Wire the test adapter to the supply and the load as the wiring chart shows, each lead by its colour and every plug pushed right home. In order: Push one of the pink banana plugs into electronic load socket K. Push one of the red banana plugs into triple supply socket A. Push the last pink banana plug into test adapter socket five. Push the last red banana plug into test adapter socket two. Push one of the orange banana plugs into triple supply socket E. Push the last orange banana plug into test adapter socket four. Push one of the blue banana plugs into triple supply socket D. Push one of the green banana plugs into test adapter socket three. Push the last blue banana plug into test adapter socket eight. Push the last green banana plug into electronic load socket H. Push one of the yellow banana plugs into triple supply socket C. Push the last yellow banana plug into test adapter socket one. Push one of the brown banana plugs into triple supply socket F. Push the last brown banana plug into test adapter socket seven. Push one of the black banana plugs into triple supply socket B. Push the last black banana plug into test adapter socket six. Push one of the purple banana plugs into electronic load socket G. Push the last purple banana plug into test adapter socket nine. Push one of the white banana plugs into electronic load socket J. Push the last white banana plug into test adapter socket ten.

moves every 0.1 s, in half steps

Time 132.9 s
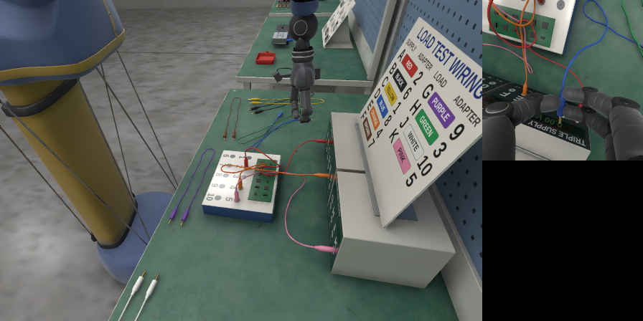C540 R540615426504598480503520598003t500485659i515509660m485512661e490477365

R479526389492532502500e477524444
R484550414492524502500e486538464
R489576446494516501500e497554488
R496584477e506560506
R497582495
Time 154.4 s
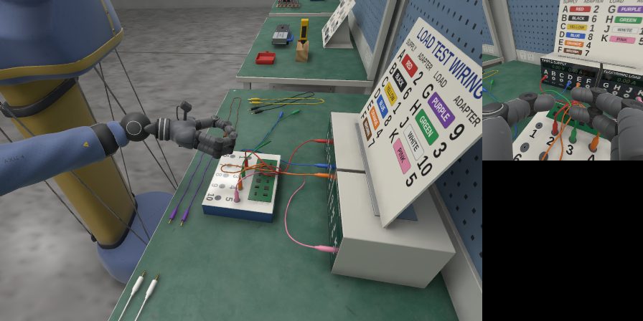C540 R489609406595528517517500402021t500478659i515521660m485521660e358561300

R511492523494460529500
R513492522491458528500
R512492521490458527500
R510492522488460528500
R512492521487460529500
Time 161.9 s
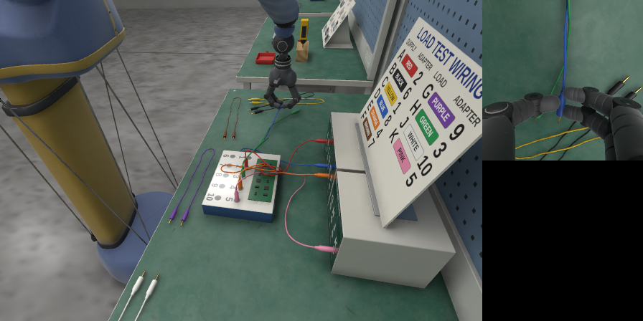C540 R535640499503600504415500553003t500485659i515510660m485511660e501500408

R502430443494578506500e495484447
R500436433495588507500t500505497i500496498m500495498e493492441
R499440431495592507500e491494441
R502440432495592507500e489494437
R500440433498592508500e488468440
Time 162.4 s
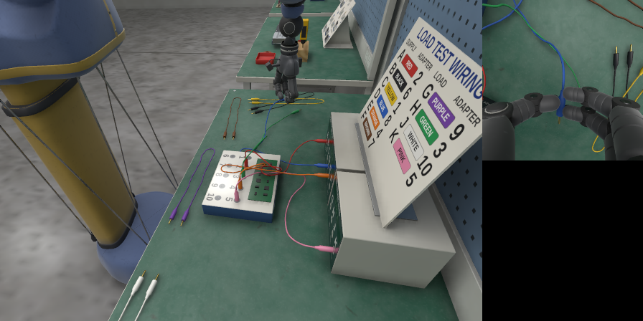C540 R535623481498600500482500598003t500485659i515509660m485511661e499496391

R499440431499592510500t500507497m500494497
R503434429501592509500
R497446428503590512500t500508496i500495497
R499444427506590515500
R494448427512590516500t500508495i500494497m500492496
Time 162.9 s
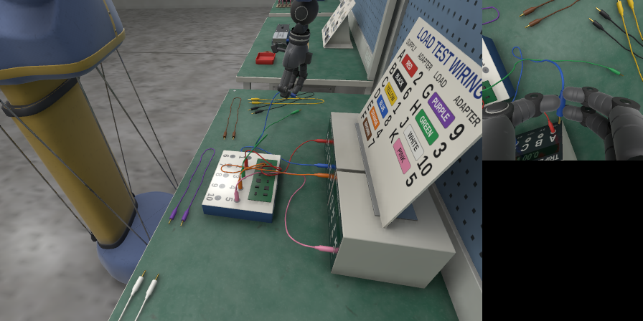C540 R535607461491599509563499578003t500485659i515509660m485511661e491493367

R492450423517590518500e444522380
R489456425522582517500t500509494i500493496e428526373
R487466431525574515500e416534373
R486472436529568511500t500510494m500491495
R485474442532562507500
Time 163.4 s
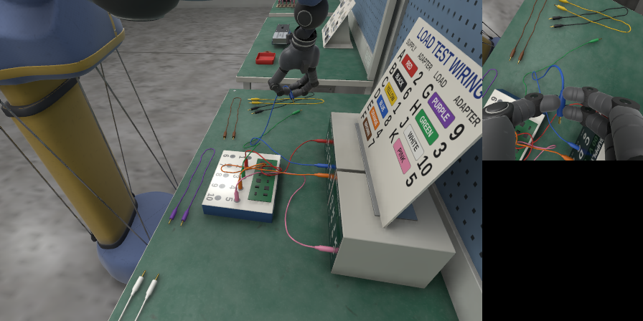C540 R533597442495593537599499516003t500485659i515509660m485511661e471500333

R484478445532558502500t500511493i500492495
R483480447532556500500m500490494
R481480448532556495500e367534395
R481480448533556492500t500512493i500491495m500489494e358524400
R480480449532556488500
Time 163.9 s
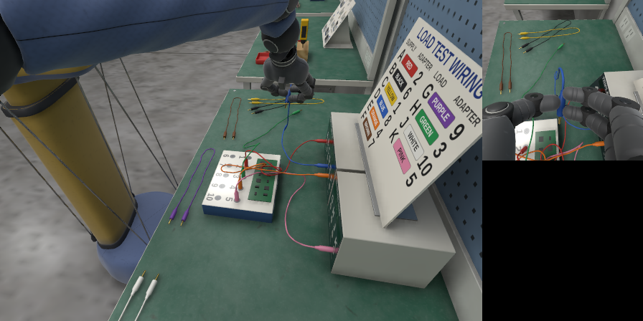C540 R529592428523579557593500463003t500485659i515509660m485511661e438509305

R478482446532560484500
R478480443534564478500
R477480444530564473500
R479480448527564470500
R479482452522562471500
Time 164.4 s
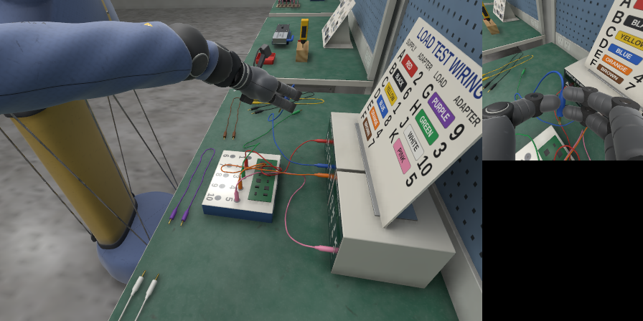C540 R525586412569555547556500417002t500485659i515509660m485511661e402513288

R480488461517552474500e441512486
R480494470511540475500
R480496474507536477500
R479498475506536478500
R473502481504534479500
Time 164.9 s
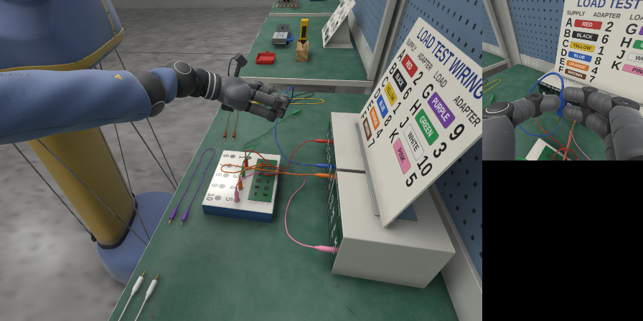C540 R521584403590537522524500403002t500485659i515509660m485511661e393520287

R460516487502528480500
R451526492502524480500
R449528493501524481500
R448530494499526482500
R434542499499524482500e501622553
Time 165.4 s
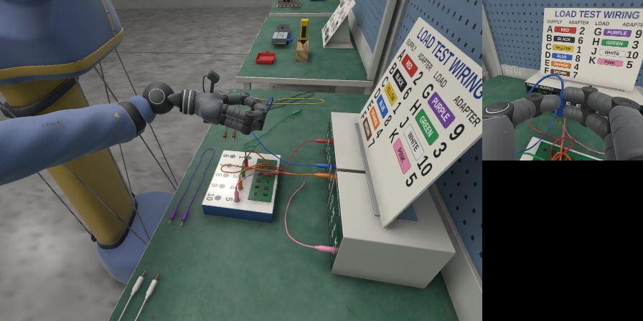C540 R508590400597523503503501400002t500485659i515509660m485511661e393542294

R419554504499522482500e487622556
R419554504499520482500
R436542505496516486500
R455530506497512490500e453572534
R462526506498510492500e435566531
